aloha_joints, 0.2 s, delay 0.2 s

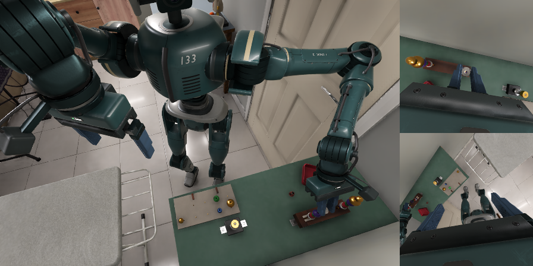R joints 136 5 -104 72 -44 96 -116, 416 25 1320, 0 0 -100, 0 -100 0, 110. L joints 95 112 -110 126 55 -60 -125, 329 522 1007, 42 26 -87, 52 -85 0, 20. Torso joints 487. Base. Camera 538 243 1609, -52 -22 -82, -29 96 -8
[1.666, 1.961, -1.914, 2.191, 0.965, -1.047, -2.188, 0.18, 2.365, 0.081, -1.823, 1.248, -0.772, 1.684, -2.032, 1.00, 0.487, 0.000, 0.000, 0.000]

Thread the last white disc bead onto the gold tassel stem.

[1.635, 1.928, -1.980, 2.160, 0.900, -0.972, -2.131, 0.00, 2.365, 0.081, -1.823, 1.247, -0.771, 1.684, -2.032, 1.00, 0.487, 0.000, 0.000, 0.000]
